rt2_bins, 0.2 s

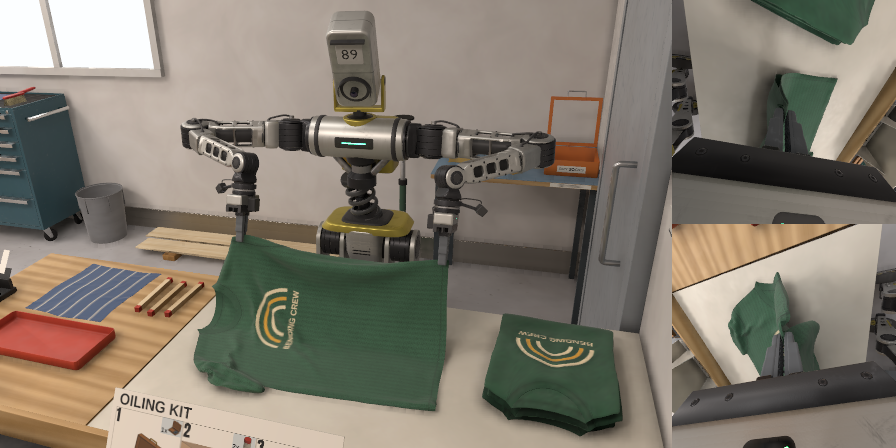R 380 -258 1031, 34 -1 -94, -94 1 -34, 4. L 385 311 1032, 34 0 -94, 94 -1 34, 5. Base. Camera 1728 499 1729, -86 -30 -40, -31 95 -4

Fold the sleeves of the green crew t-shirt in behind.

0 109 127 111 128 143 128 255 110 127 110 127 144 127 239 128 128 128
